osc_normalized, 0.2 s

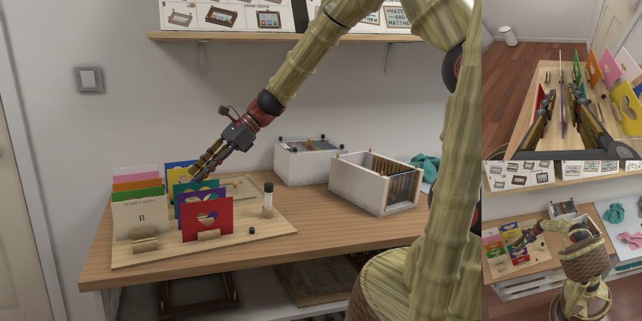R 558 288 170, 13 74 -66, 99 -16 1, 26. Base. Camera -204 584 487, 83 -46 -32, -48 -87 0

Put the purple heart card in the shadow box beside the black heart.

[-0.004, -0.005, -0.042, 0.000, 0.000, 0.000, 0.61, 0.000, 0.000, 0.000]
